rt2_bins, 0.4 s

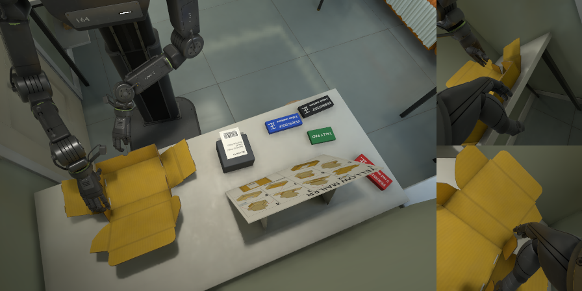R 504 -166 867, -13 0 -99, 99 7 -13, 81, tips 12 -26 94, 18 104 97, 3 104 96, -11 105 93, -25 101 75. L 309 -105 797, 19 -8 -98, -90 38 -21, 52, tips 13 -7 105, 20 -72 105, 5 -72 105, -8 -34 56, -18 -33 50. Base. Camera 792 156 1740, -37 9 -92, 23 97 0

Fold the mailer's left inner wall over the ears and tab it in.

0 143 133 125 126 134 82 0 128 126 126 128 131 126 128 130 126 128 130 126 127 130 126 128 128 128 128 128 128 90 128 128 128 128 128 128 128 128 128 128 128 128 128 128 128 128 128 128
